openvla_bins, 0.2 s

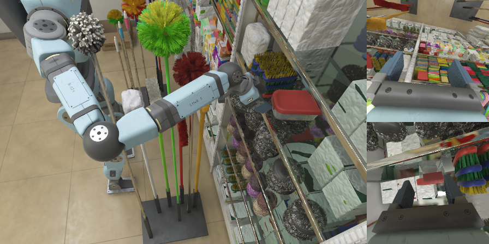R 264 -74 849, 74 38 56, -4 -80 59, 64. L -22 -567 851, 1 60 80, -17 -79 59, 94. Camera 1973, 0 -60 -80

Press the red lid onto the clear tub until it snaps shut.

137 130 144 127 136 136 174 128 128 128 128 128 128 255
